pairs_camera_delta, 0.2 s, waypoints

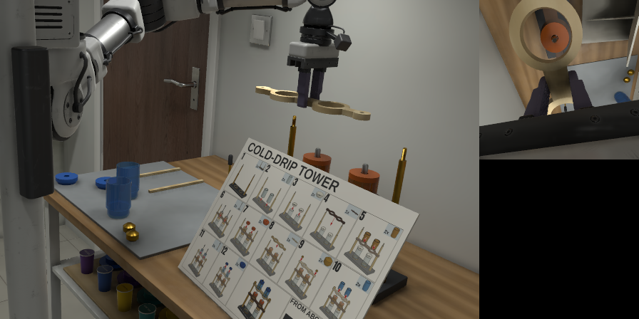R 146 -124 1126, -8 95 30, -73 15 -67, 29. Base. Camera 548, 8 -95 -30

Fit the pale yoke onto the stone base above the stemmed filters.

position x=+11 y=+15 z=-11 rotation rx=-0.1 ry=+0.1 rz=-0.1 grip=-10
